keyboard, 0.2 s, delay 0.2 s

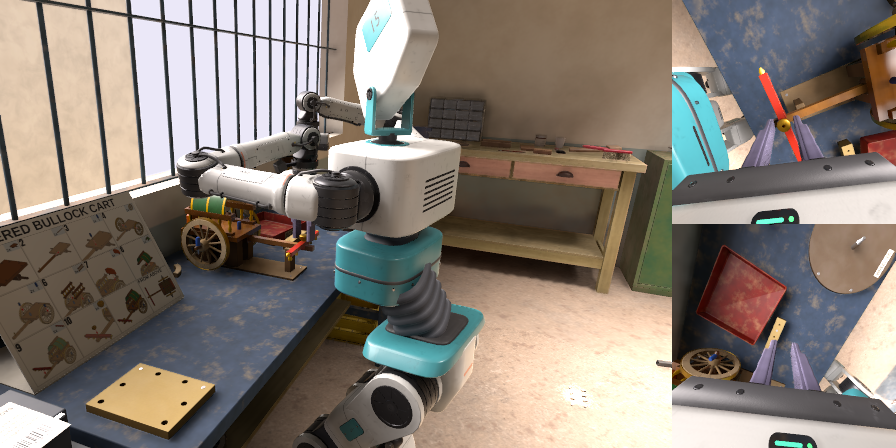R -80 346 1464, 0 100 0, 100 0 -8, 26. L -70 417 1196, 0 100 -1, -83 1 56, 35. Base. Camera 1334, 1 31 95, 100 -4 0

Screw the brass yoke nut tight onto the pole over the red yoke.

L> q24
